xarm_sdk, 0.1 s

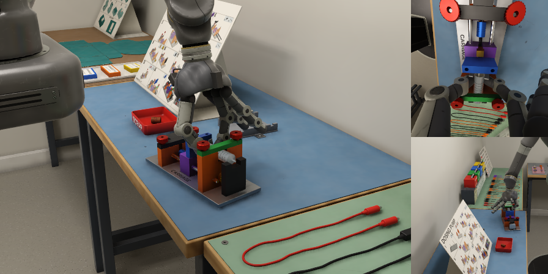R 445 68 87, 3 -20 -98, 99 13 0, 18, tips 0 -23 176, 30 124 158, 0 19 178, -30 121 160. Camera -17 -755 494, 45 81 -38, 87 -49 -2
arm.set_servo_cartesian([444.9, 67.9, 87.2, -180.0, 11.8, 97.7])
arm.set_gripper_position(102)
arm.move_thumb(0.0, -22.8, 175.8)
arm.move_index(30.3, 123.5, 158.1)
arm.move_middle(0.0, 18.7, 178.1)
arm.move_ring(-30.3, 121.3, 160.1)

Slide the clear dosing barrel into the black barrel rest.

arm.set_servo_cartesian([444.9, 66.5, 87.1, -179.8, 12.5, 97.7])
arm.set_gripper_position(14)
arm.move_thumb(0.0, -18.7, 174.3)
arm.move_index(30.3, 116.7, 164.1)
arm.move_middle(0.0, 10.7, 175.4)
arm.move_ring(-30.3, 114.3, 166.1)
